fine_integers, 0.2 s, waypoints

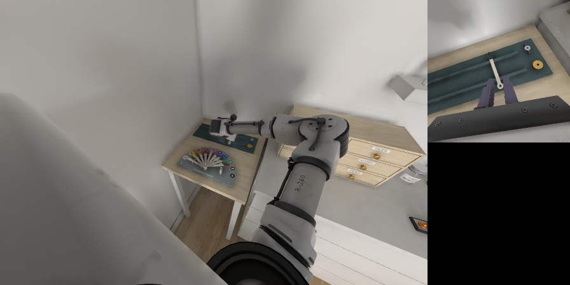R 789 315 878, 67 5 -74, 7 -100 0, 19. Camera 238 46 1418, 59 41 -70, 57 -82 0
78853,31538,87836,-29083,-1058,-11213,1900

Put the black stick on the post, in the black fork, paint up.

81290,31787,87030,-28451,-2886,-11094,1900
